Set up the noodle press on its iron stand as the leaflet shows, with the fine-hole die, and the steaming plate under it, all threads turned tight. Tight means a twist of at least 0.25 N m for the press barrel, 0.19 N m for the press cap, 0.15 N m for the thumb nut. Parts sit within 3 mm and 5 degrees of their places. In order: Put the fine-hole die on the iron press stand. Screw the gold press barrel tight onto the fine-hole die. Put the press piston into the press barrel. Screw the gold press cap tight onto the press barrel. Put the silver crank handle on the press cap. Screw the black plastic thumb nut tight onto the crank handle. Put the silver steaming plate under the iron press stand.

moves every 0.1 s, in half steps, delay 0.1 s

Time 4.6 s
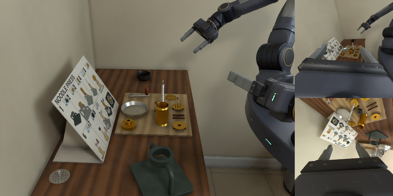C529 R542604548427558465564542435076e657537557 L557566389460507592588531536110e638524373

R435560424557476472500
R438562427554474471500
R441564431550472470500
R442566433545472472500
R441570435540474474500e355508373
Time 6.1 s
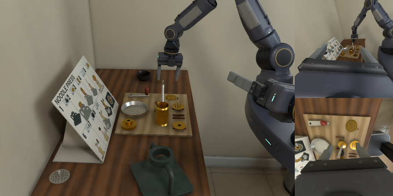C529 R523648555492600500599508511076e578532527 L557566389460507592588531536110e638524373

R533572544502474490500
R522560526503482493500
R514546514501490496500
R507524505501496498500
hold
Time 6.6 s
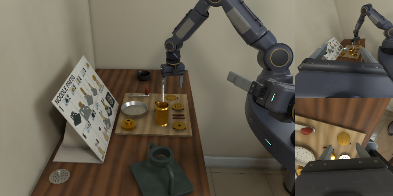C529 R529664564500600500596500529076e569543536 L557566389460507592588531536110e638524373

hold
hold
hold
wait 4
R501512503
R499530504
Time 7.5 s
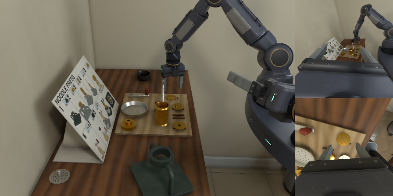C529 R529665564500600500596500529076e568543536 L557566389460507592588531536110e638524373

R498542506501500503500
R498546506
R500540500
R502532501
R502520501
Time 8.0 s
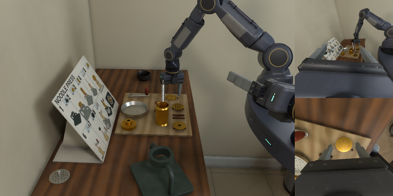C529 R529676565500600500596500529076e563550539 L557566389460507592588531536110e638524373

R502514501
hold
R502506501500500500470
hold
hold
hold
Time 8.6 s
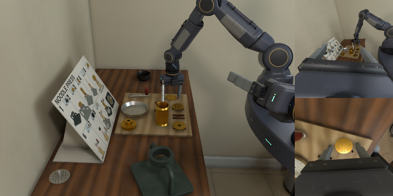C529 R529677565500600500596500529068e562552539 L557566389460507592588531536110e638524373

hold
R502506501
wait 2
R502488501
R503466499
R510434485502494507500
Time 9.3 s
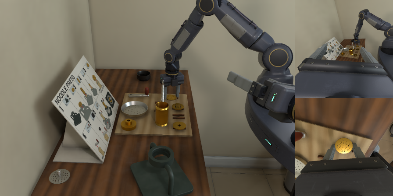C529 R529677565500600500596500529056e562552539 L557566389460507592588531536110e638524373

R521412467504488512500
R524410447509486521500
R521418427514482526500
R515426414511480521500
R511430404505480515500
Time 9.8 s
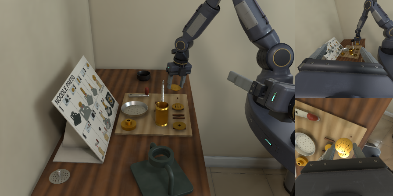C529 R533656553485599506591512540057e579532531 L557566389460507592588531536110e638524373

R503440401498478506500
R500446393496476499500
R493450393495476496500
R488452391494476498500
R484456389494476500500
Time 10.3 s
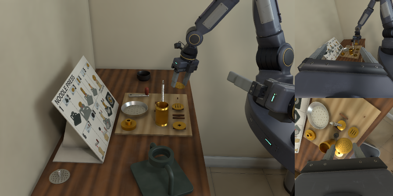C529 R533640525478598502580516558057e595522520 L557566389460507592588531536110e638524373

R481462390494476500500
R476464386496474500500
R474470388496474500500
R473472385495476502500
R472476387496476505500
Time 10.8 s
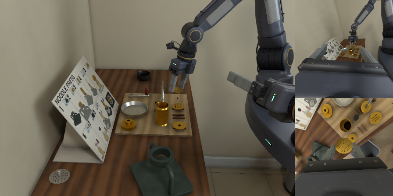C529 R527630495479598493564519574056e596521512 L557566389460507592588531536110e638524373

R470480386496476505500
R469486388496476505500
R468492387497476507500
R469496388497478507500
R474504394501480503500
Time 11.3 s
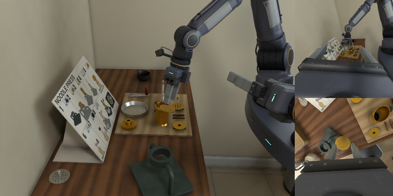C529 R518625463477596486545523586046e589524499 L557566389460507592588531536110e638524373

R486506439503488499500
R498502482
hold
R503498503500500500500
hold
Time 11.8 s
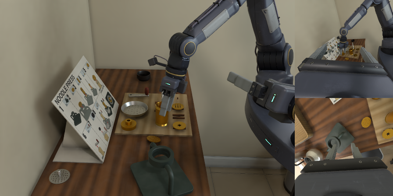C529 R514626448478596485537523590046e585528491 L557566389460507592588531536110e638524373

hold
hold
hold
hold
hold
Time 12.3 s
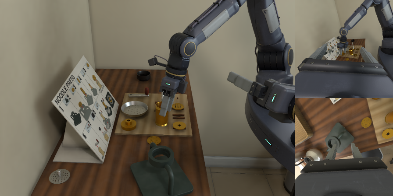C529 R514626448479597485537522590046e585528490 L557566389460507592588531536110e638524373

R493522525500500500530
R485546552503502499500
R480568571505502498500
R479582580508500495500
R481590580512500485500
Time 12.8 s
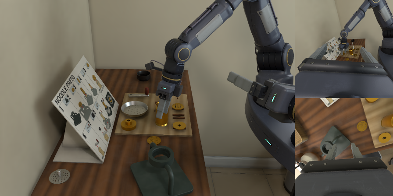C529 R511635458479597487538520590054e579531492 L557566389460507592588531536110e638524373

R482590577513500477500
R486588565513500477500
R490584554511500481500
R494566534507500488500
R497550520
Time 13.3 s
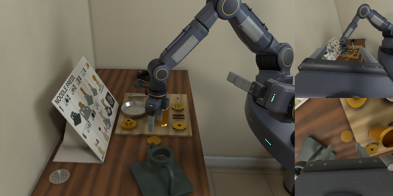C529 R506660476497600498539503592076e562546493 L557566389460507592588531536110e638524373

R501526509
R501508503500500500500
R502498501
hold
hold
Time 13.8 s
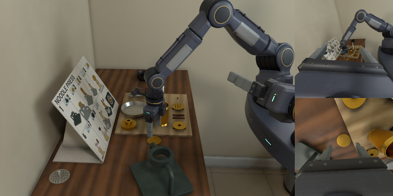C529 R506667479500600500540500592076e558552493 L557566389460507592588531536110e638524373

hold
hold
R501498503
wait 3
R502520501
R503544499502498501500
R503556499
R500552500
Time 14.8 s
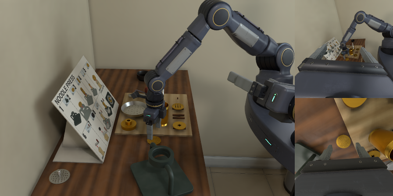C529 R506672478500600500539500592076e556554492 L557566389460507592588531536110e638524373

R499538502
R501522503
R501524503497500501469
hold
hold
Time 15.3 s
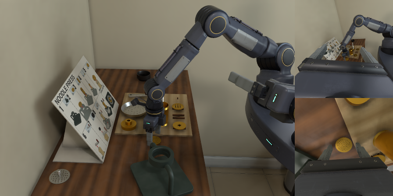C529 R506678478501600502539498592076e554559490 L557566389460507592588531536110e638524373

hold
hold
hold
hold
hold
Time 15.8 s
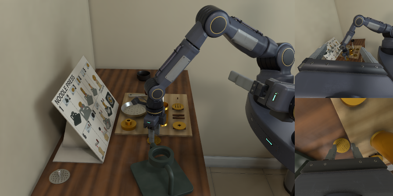C529 R506678480501600504540497592047e554559489 L557565389460507592588531536110e638524373

hold
hold
R501510498496500500500
R503500503497500501529
R503498503497500501500
hold
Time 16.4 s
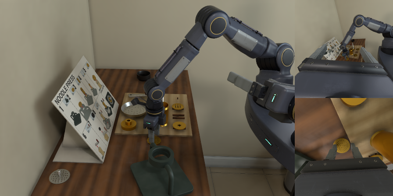C529 R506678480501600505540495592046e554559489 L557566389460507592588531536110e638525373

R503498503
hold
hold
hold
hold
